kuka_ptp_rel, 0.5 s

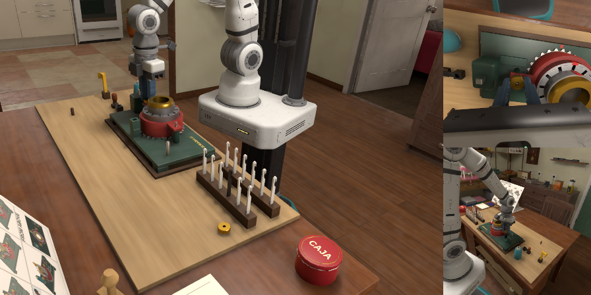R joints 13 6 134 0 41 168, 398 -81 109, 0 0 -100, 3 100 0, 24. Torso joints 384. Camera 1035 734 527, -67 -55 -49, -65 75 5

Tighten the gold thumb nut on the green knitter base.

PTP_REL {A1 -0.03, A2 0.02, A3 -0.02, A4 -0.07, A5 0.02, A6 0.24}
GRIP(35.0)
